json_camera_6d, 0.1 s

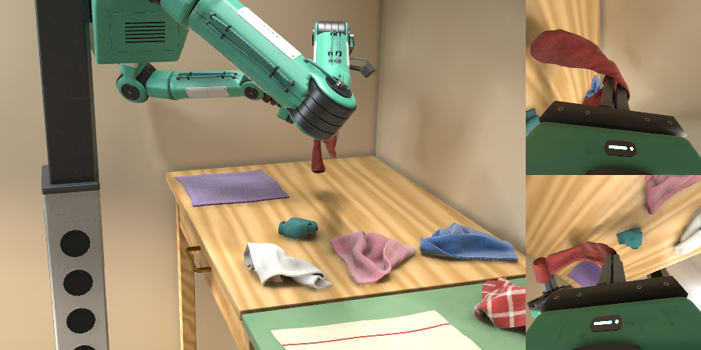R 155 -126 1828, 1 88 47, -25 46 -85, 2. L 170 -158 2074, 90 43 5, 43 -88 -21, 5. Base. Camera 846, 0 -95 -30
{"right": {"position": [0.155, -0.126, 1.828], "rotation": [0.967, 0.111, -0.227, -0.253, 0.458, -0.852], "gripper": 0.002}, "left": {"position": [0.170, -0.158, 2.074], "rotation": [0.044, -0.214, 0.976, 0.427, -0.879, -0.212], "gripper": 0.005}, "base": [0.000, 0.000, 0.000]}

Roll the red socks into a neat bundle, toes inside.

{"right": {"position": [0.155, -0.126, 1.828], "rotation": [0.967, 0.111, -0.228, -0.253, 0.458, -0.852], "gripper": 0.003}, "left": {"position": [0.170, -0.158, 2.074], "rotation": [0.044, -0.218, 0.975, 0.422, -0.881, -0.216], "gripper": 0.019}, "base": [0.000, 0.000, 0.000]}
